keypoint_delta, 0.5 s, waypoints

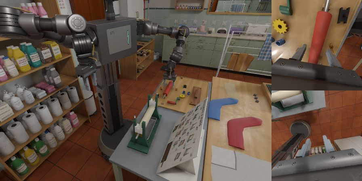R -237 382 633, 0 100 -1, -41 -1 -91, 42. L 286 705 1135, -1 100 0, -89 -1 45, 68. Base. Camera 1614, -1 55 83, 100 3 0

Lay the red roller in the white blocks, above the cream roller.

R500501499500499500500499500 L500534500500501499500500499 B500500500
